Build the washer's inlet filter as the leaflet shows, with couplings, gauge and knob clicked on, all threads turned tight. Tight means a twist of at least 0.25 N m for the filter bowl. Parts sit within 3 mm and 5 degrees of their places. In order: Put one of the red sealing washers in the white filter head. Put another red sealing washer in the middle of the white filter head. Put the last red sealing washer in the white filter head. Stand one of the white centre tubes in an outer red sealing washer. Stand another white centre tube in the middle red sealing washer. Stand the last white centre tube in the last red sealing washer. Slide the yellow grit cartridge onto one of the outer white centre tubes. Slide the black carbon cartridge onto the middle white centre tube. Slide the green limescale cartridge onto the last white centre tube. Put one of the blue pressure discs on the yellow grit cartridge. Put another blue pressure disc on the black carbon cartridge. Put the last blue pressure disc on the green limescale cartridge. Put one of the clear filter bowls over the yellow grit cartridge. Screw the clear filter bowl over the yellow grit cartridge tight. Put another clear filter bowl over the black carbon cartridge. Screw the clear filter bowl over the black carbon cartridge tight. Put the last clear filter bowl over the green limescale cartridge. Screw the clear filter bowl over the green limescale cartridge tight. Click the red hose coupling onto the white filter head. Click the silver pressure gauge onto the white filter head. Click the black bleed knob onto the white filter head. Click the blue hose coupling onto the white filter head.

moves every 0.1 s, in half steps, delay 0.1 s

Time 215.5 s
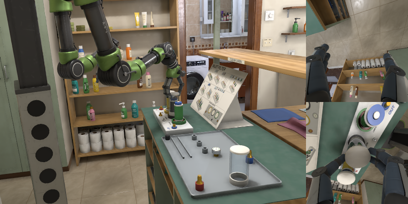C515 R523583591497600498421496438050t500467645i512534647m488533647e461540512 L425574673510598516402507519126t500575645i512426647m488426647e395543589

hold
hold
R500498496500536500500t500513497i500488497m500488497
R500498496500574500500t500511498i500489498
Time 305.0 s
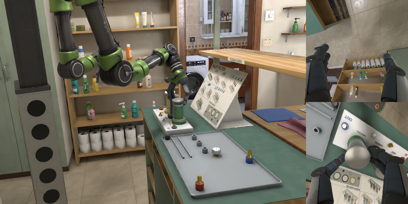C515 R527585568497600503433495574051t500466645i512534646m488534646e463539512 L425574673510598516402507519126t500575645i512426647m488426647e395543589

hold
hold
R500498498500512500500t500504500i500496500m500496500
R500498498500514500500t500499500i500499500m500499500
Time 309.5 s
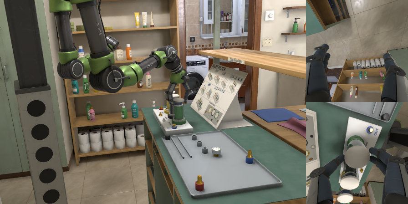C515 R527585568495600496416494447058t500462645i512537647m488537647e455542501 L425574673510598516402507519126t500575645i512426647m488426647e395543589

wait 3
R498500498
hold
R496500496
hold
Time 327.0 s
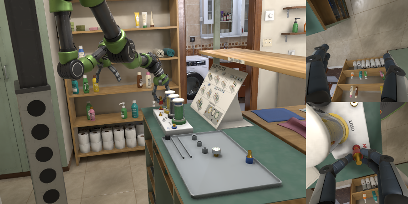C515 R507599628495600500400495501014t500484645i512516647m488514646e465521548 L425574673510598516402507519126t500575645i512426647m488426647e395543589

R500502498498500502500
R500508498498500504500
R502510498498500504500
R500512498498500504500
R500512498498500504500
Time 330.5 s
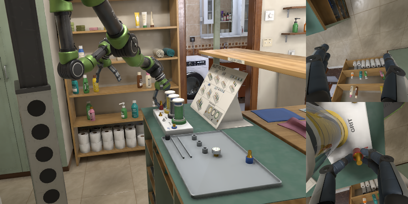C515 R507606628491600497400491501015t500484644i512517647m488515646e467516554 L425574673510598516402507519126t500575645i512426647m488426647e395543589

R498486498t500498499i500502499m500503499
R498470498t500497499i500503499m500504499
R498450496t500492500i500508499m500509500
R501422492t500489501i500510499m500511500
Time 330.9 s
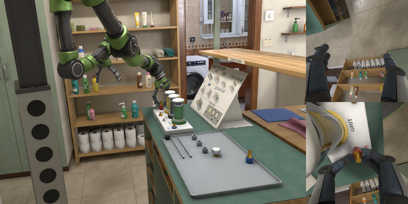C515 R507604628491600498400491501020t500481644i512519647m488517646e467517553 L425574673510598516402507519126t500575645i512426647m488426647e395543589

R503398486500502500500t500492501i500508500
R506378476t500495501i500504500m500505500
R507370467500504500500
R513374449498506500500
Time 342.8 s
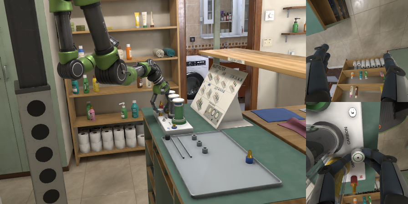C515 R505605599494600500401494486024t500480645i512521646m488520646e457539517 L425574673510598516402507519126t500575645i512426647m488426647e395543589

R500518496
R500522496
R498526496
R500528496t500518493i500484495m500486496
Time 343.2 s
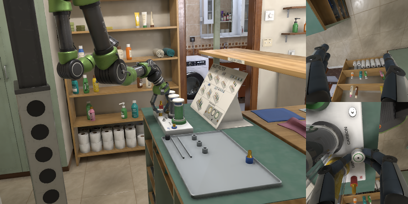C515 R505605599494600500401494486024t500480644i512521646m488521646e457539518 L425574672510598516402507519126t500575645i512426647m488426647e395543589

R502500500500500500500
R500500498
hold
hold
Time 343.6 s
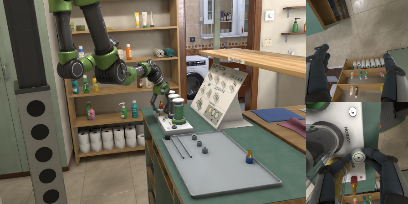C515 R506605599494600500401494486024t500481644i512522646m488522646e457539518 L425574672510598516402507519126t500575645i512426647m488426647e395544589

hold
hold
R498502496500500500500
R498498496
R498496496
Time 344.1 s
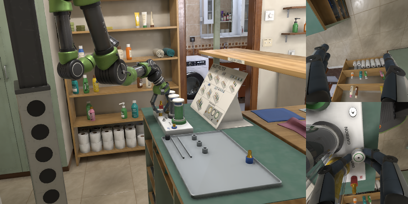C515 R506605599494600500401494486024t500481644i512522646m488522646e457539518 L425574673510598516402507519126t500575645i512426647m488426647e395543589

R498494496
R498492496
hold
hold
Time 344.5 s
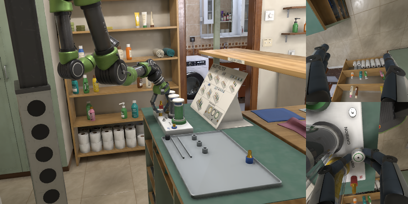C515 R505605599494600500401494486024t500480645i512521646m488521646e457539517 L425574673510598516402507519126t500575645i512426647m488426647e395544589

hold
R498492496t500509497i500492498m500492498
Rt500501500i500500501m500500501
R498490496t500499500i500502500m500502500
R500488496t500498500i500503500m500503500
R500484498t500497499i500504499m500503499
R500480498t500495500m500504500
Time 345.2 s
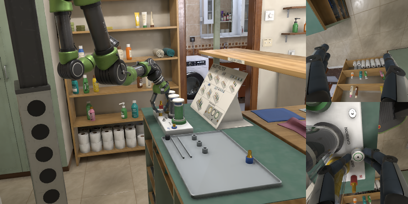C515 R505604598494600500401494486028t500478645i512523647m488524647e457539517 L425574673510598516402507519126t500575645i512426647m488426647e395543589

Rt500495500i500503500m500503500
R498490498m500502500
Rt500498501
hold
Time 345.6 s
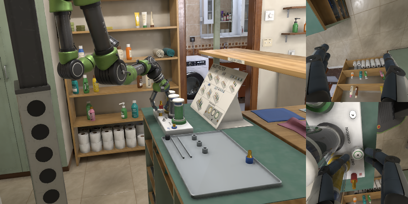C515 R506601599494600500401494486037t500473645i512527647m488527647e457539517 L425574673510598516402507519126t500575645i512426647m488426647e395543589

Rt500499500
hold
R500484498t500505500i500495500m500495500
R500458498t500505500
R500424498i500495500m500495500
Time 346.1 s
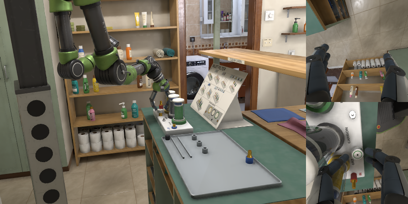C515 R505601598494600500401494486038t500472645i512527647m488527647e457539517 L425574673510598516402507519126t500575645i512426647m488426647e395543589

R498396496t500501500i500499500m500499500
R500386480500506500500t500506499i500496499m500496499
R502392454500518500500t500503500i500497500m500497500
R505418426498530500500t500506499i500495499m500495499
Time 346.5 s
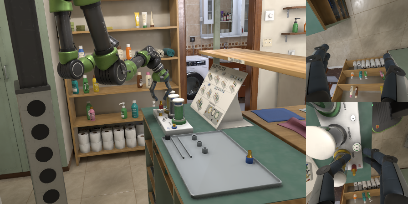C515 R506586598494600501401494486028t500477645i512522647m488522647e456539517 L425574673510598516402507519126t500575645i512426647m488426647e395543589

R507450406498538502500t500500501i500499500m500499500
R508482394498542502500
R508504390500544502500
R508518388500544500500t500499500
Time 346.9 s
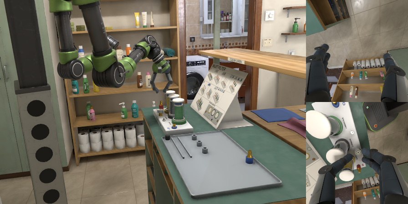C515 R507575585494600501400494506021t500480646i512519646m488519646e455541510 L425574673510598516402507519126t500575645i512426647m488426647e395543589

R508526388500544500500
R506532390498544500500
R508538390498544502500
R508544390498544502500
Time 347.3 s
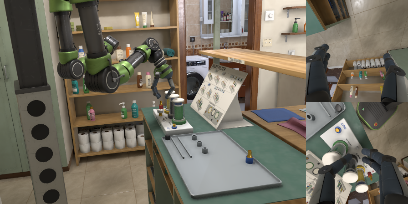C515 R508579566494600504405493531023t500479646i512519646m488519646e450543499 L425574673510598516402507519126t500575645i512426647m488426647e395543589

R508550390500544502500
R506560392500544500500
R506572396500544500500
R505584406498538500500
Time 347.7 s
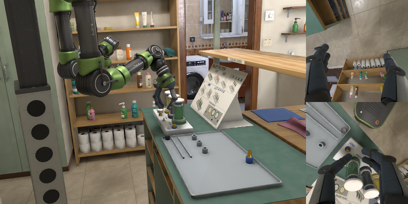C515 R510587548494600505417492555023t500479646i512519646m488519646e444543489 L425574673510598516402507519126t500575645i512426647m488426647e395543589

R505590426498530500500
R503586448498520500500
R501574470500512500500
R499554486
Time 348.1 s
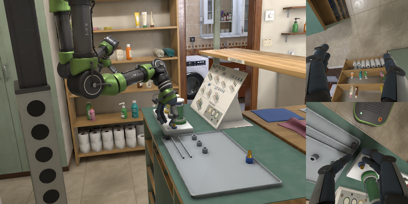C515 R511602535495600506429492570023t500479646i512519646m488519646e439543485 L425574672510598516402507519126t500575645i512426647m488426647e395543589

R499530494500502500500
hold
hold
hold
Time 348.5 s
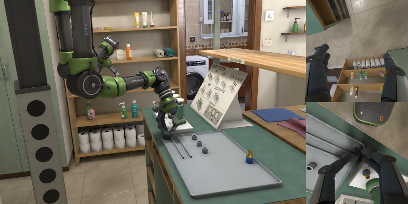C515 R511609533494600506430492571023t500479646i512519646m488519646e438543485 L426574673510598516402507519126t500575645i512426647m488426647e395543589

hold
hold
hold
R498498500
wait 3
R498502500
R498506498
R498510498
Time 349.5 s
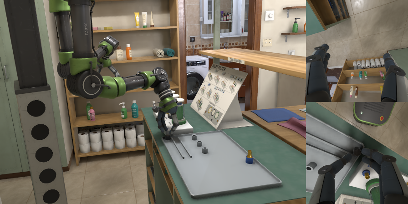C515 R511609533494600506430492571023t500479646i512519646m488519646e438543485 L425574673510598516402507519126t500575645i512426647m488426647e395543589

R498512498
R498512498
R500512500
R500512500
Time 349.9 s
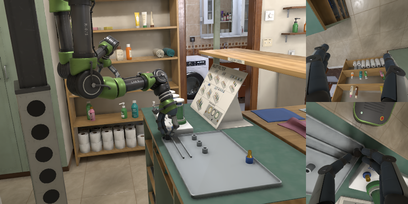C515 R511611533494600506430492571023t500479646i512519646m488519646e438543485 L425574673510598516402507519126t500575645i512426647m488426647e395543589

R498512498
R498512498
R498512498
R498510498
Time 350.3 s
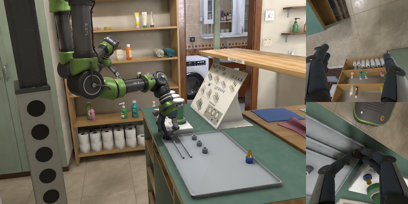C515 R511613533494600506430492571023t500479646i512519646m488519646e439543485 L426574673510598516402507519126t500575645i512426647m488426647e395543589

hold
R498498498
hold
hold
hold
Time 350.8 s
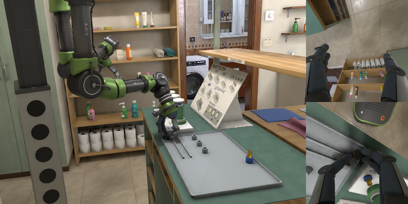C515 R511614533495600506430492571023t500480645i512519646m488519646e439543485 L426574673510598516402507519126t500575645i512426647m488426647e395543589

hold
R498500500
R498498500
R498490500
R498478498
R498474498
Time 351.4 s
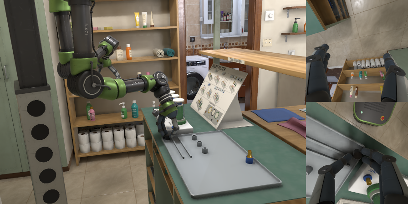C515 R511613533494600506430492571023t500480646i512519646m488519646e439543485 L425574673510598516402507519126t500575645i512426647m488426647e395543589

R500474498
R500482498
hold
hold
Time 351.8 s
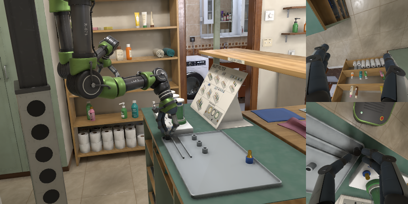C515 R511609533495600506430492571023t500480646i512519646m488519646e438543484 L425574673510598516402507519126t500575645i512426647m488426647e395543589

hold
hold
R498498500500492500500
R498496500500482498500
R498496500500470498500
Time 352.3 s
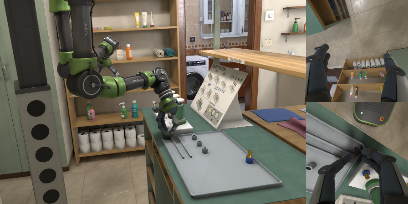C515 R511609533494600505430492571023t500480646i512519646m488519646e438543484 L426574673510598516402507519126t500575645i512426647m488426647e395543589

R498496500500462498500
R498498500500458498500
R500500500500456498500
R500500500498456498500
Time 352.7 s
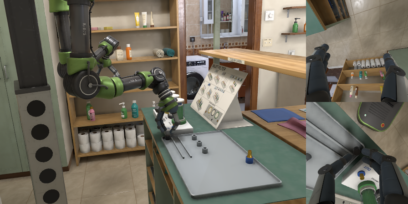C515 R511608533494600504417493555023t500480646i512519646m488519646e436543483 L425574673510598516402507519126t500575645i512426647m488426647e395543589

R500500500500456500500
R498500500500456500500
R498500498500456500500
R498500500500456498500
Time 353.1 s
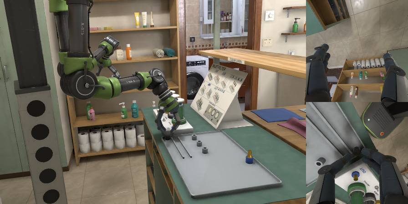C515 R511609533493600502406493532023t500480646i512519646m488519646e434542481 L426574673510598516402507519126t500575645i512426647m488426647e395543589

R500498500500456498500
R498500500500456500500
R500500500500456500500
R498500500500456500500
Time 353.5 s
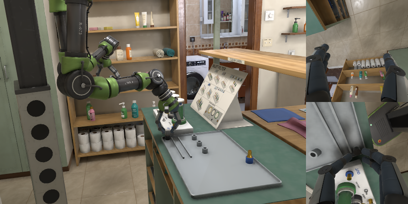C515 R511609534493600500400493503023t500480646i512519646m488519646e432542479 L425574672510598516402507519126t500575645i512426647m488426647e395543589

R500500500502456500500
R500500500502460502500
R500500500502462502500
R498498500500470500500
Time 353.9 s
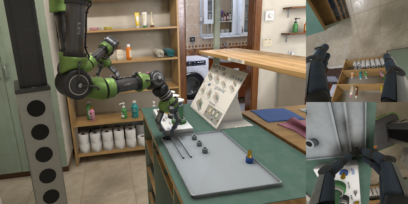C515 R511609534493600498402493481023t500480646i512519646m488519646e430541479 L426574673510598516402507519126t500575645i512426647m488426647e395543589

R498498498500476500500
hold
R498500498
hold
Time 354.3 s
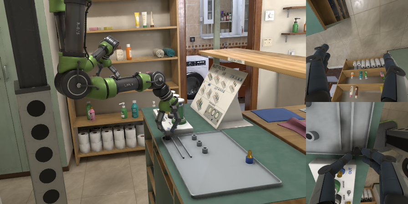C515 R511609534493600497406492466023t500480646i512519646m488519646e429541479 L426574673510598516402507519126t500575645i512426647m488426647e395543589

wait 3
R498502500
R498506500
R498508500
R498510498
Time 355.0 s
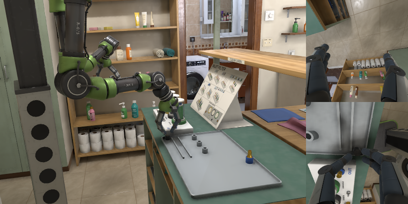C515 R511609534493600497406492466023t500480646i512519646m488519646e429541479 L426574673510598516402507519126t500575645i512426647m488426647e395543589

R498510498
R498512498
R498512498
R498512498
